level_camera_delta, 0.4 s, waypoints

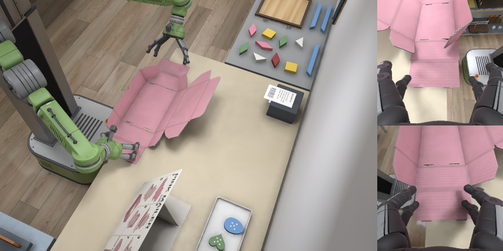R -221 1144 634, 26 74 62, 92 0 -40, 94, tips 18 -55 147, 18 55 146, -18 55 147, -18 -55 147. L -61 1131 1056, -22 71 -67, -92 9 39, 126, tips 19 92 135, 18 -96 134, -18 -71 145, -18 71 145. Base. Camera 1179, 2 85 53, 100 -2 0

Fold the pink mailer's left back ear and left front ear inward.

R505519501500499501501t500500500i500500500m500500500r500500500 L525512475512507506500t500509492i500494495m500468484r500532484 B500500500
